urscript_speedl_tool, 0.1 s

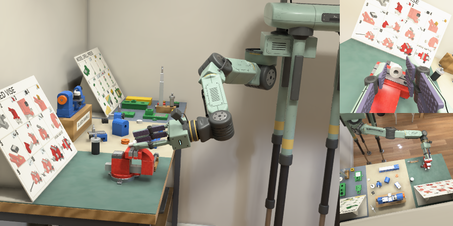R -70 432 1377, -97 25 6, -4 -36 93, 34. Base. Camera 1355, 1 24 97, 100 -4 0

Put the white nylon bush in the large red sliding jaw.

speedl(in_tool([0.000, -0.002, 0.005, 0.00, 0.00, 0.00]), a=5)
rq_move(255)
set_base([0.000, 0.000, 0.00])
